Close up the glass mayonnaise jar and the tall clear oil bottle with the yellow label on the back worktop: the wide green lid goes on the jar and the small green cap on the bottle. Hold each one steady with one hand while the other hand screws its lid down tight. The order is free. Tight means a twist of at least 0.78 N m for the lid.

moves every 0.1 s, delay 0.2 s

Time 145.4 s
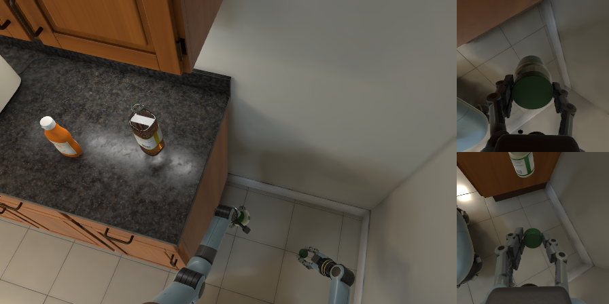C562 R580873325460577550562483577035e578811222 L510885366524594523568466565069e469801285

hold
hold
R500498500 L500495500
R500495500e500497499 L500492500e500497499
R500491500e500493500 L500489500e500492499
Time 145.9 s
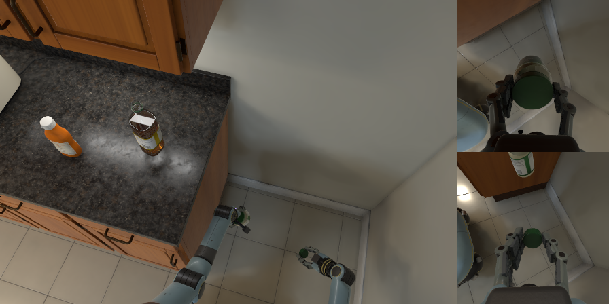C562 R580873325460577550562483577035e578812222 L510885366524594523568466565069e468801284

R500487500e500488500 L500485500e500487500
R500485499e500485500 L500482500e500484499
R500481500e499481500 L500478500e500481499
R500478500501500500500e499479499 L500475500e500478499
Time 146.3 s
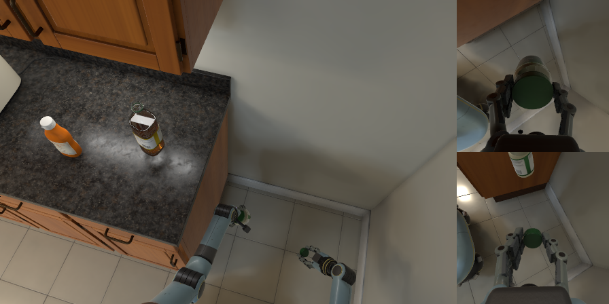C562 R580869325460577550562483577035e578809222 L511881366524594523568466565069e468798285

R500474500e500478499 L500472500501500499500e499477498
R500472499e500477498 L500469500e499478497
R500473499e500477499 L500471499e499477498
R500475499e499477500 L500473499e500476499
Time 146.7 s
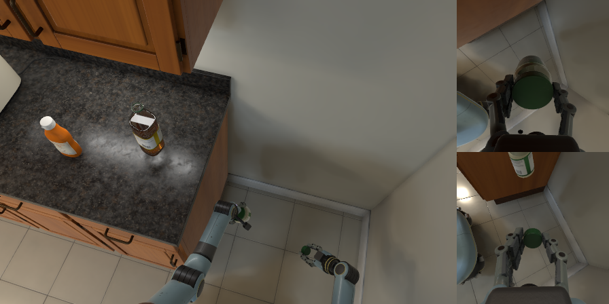C562 R580860325460576551562482576035e578800222 L511871366525594524568466565069e468789285

R500476499e499477500 L500474500e500476500
R499476499e499477501 L500473501e500476500
R499477499e499477501 L499474500e500476500
R500477500e499477501 L499475499e500476499
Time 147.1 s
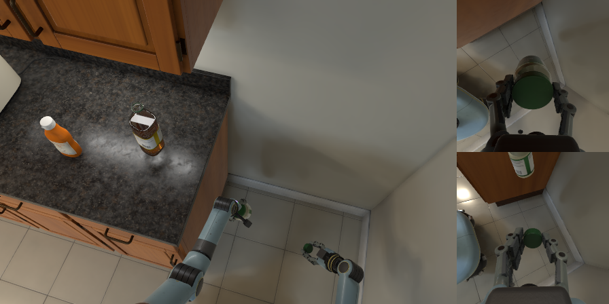C562 R580849325460576551562482576035e578791222 L511861366525594524568466565069e468779284

R500477500e500477501 L500475499e500476499
R500476499e500477500 L500474499e500477499
R500477499e500477500 L500474500e500476500
R500477499e500477501 L500474499e500476500
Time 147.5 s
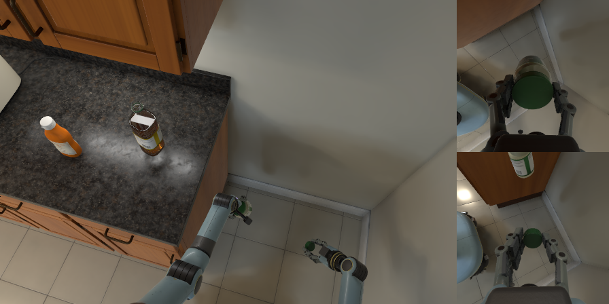C562 R580840325460576551562482576035e578781222 L511852366525594524568466565069e468769285

R500476500e500477501 L500474499e500476499
R500476500e499477501 L500474499e500477499
R500476499e500477500 L499474499e500477499
R499476499e500477500 L499473500e500477499
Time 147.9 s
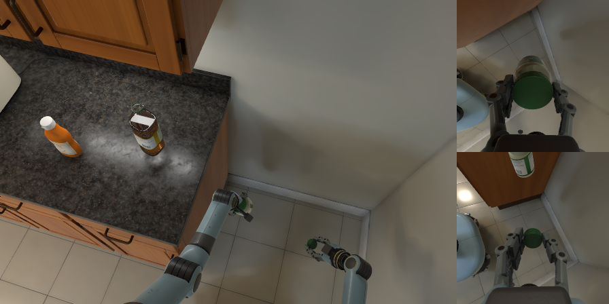C562 R580830325460576551562482576035e578771222 L511842366525594524568466565069e468758285

R500477499e500477500 L500474500e500476500
R500477499e500477501 L500475499e500477500
R500475499e500477500 L500474499e500477499
R500475499e500477500 L500473499e500477499
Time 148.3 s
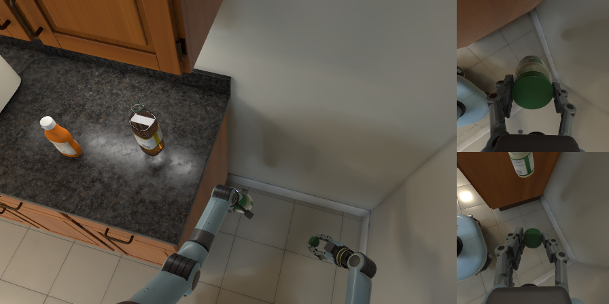C562 R580821325460576551562482576035e578761222 L511833366525594524568466565069e468748285

R500476499e500477501 L500473499e500477499
R500476499e500477501 L500474500e500477500
R500476500e500477501 L500475500e500477500
R499476499e500477500 L499474499e500478499
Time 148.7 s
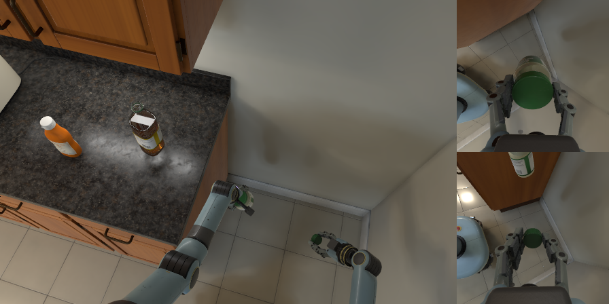C562 R580811325460576551562482576035e578752222 L511823366525594524568466565069e468738285

R499477499e499477501 L499474499e500477499
R500475499e500477500 L499473499e500477499
R500475500e500477501 L500473500e500477500
R500475500e500477501 L500473500e500478499
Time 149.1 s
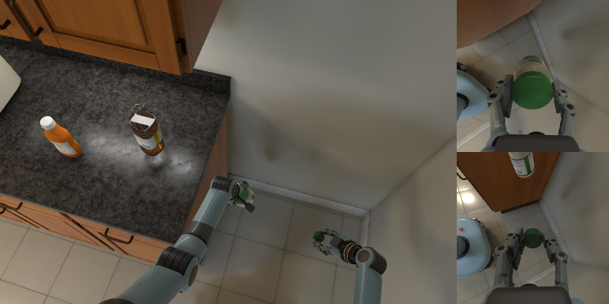C562 R580802325460576550562482576035e578742222 L510814366525594524568466565069e468728286

R499476499e500477500 L500474499e500478499
R500476499e500477500 L500474499e500477499
R500477499e500477501 L500475499e500477500
R500480499e500477502 L500477500e500476502
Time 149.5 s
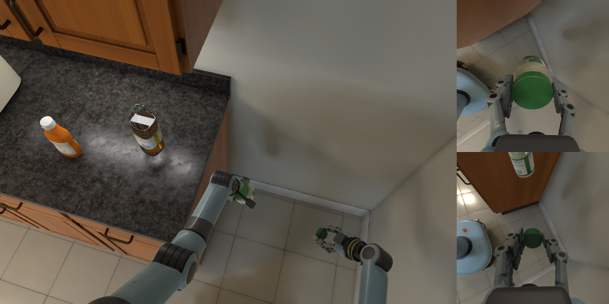C562 R580792325460576551562482576035e578732222 L511804366525594524568466565069e468718286

R500483499e499478502 L500481499e500476503
R500486499e499483502 L500484500e500483501
R500490499e500491501 L500487499e501490502
R499494499 L500491500
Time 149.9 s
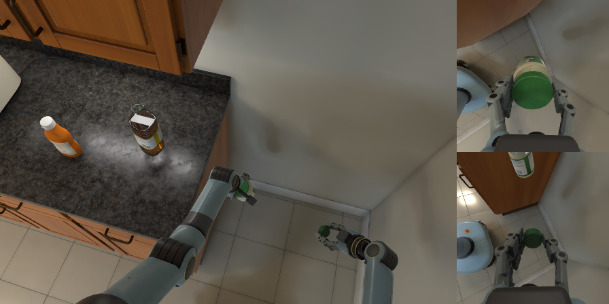C562 R580784325460576551562482576035e578722222 L511796366525594524568466565069e468708287

hold
hold
L500496500
hold
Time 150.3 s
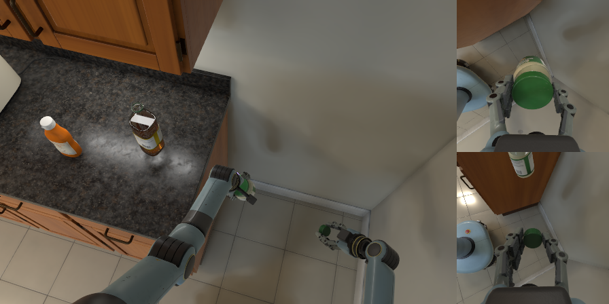C562 R580783325460576551562482576035e577719223 L511794366525594524568466565069e468705287

hold
L496492498499501500500
L491487496499503499500
L484478493498505498500
L478472488498507497500
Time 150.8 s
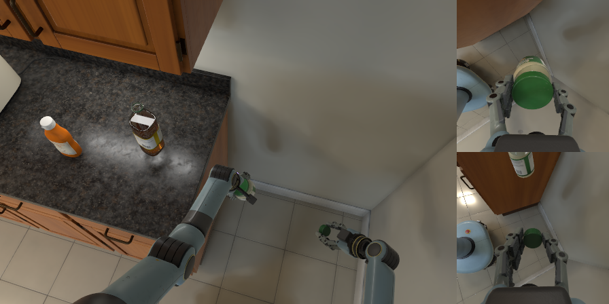C562 R580782325460576551562482576035e577719222 L510794366525594523568466565069e468705286

L475465487499509496500
L474464486500510495500
L475462487501511495500
L474463487502512495500
